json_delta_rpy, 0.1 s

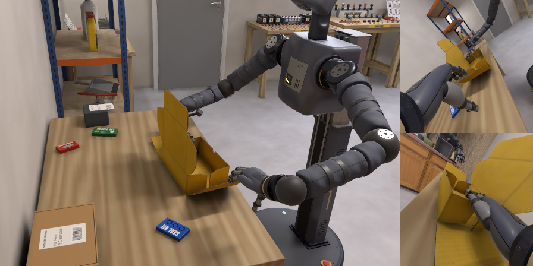R 542 -79 20, 2 50 -86, 27 83 49, 29, tips 58 103 74, 26 141 100, 5 154 102, -18 145 97, -39 123 86. L 492 406 143, 8 -43 -90, -15 89 -44, 88, tips 15 2 126, 21 -99 126, 4 -103 125, -13 -99 121, -27 -97 106. Base. Camera 928 1199 778, -30 -84 -45, -95 32 4

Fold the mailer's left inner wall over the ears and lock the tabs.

{"left": {"position": {"x": 0.1, "y": -1.9, "z": -0.2}, "rotation": {"roll": -0.2, "pitch": -0.1, "yaw": 0.0}, "grip": 0.89, "thumb": {"thumb_x": 0.2, "thumb_y": -2.3, "thumb_z": 0.3}, "index": {"index_x": 0.0, "index_y": 1.4, "index_z": 0.3}, "middle": {"middle_x": 0.0, "middle_y": 1.3, "middle_z": 0.0}}}
